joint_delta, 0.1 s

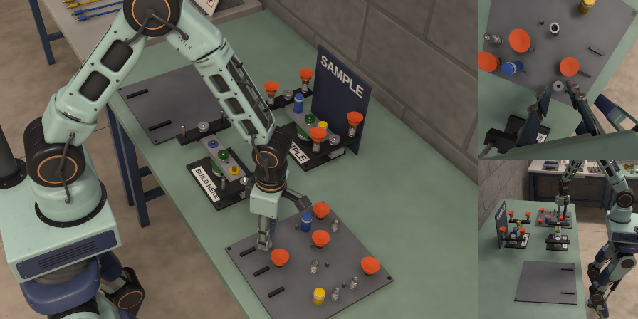R joints 6 34 -23 118 24 32 0, 414 -175 909, 0 0 -100, -71 -70 0, 40. Torso joints 415. Base. Camera 32 -833 1935, 30 63 -72, 90 -43 0

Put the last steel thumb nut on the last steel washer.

R509515511501509484492500
